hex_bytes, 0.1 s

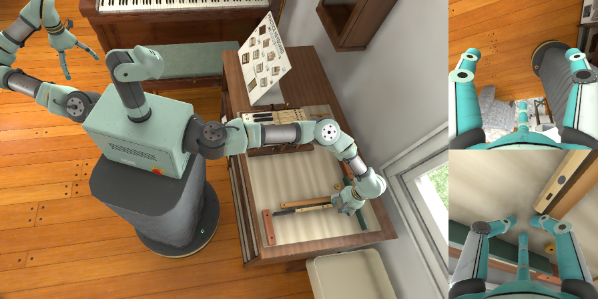R 566 1059 307, 0 100 0, -16 0 99, 28, tips 0 -22 146, 19 11 147, -19 11 147. L -580 782 814, 0 100 0, 91 0 42, 142, tips 0 82 147, 71 -41 147, -71 -41 147. Base. Camera 1082, 4 88 47, 100 -5 0

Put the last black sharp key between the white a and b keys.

80283E7FD800800800CC4800800800800800800800800800800800800800800800000800800800800800800800800800800800800
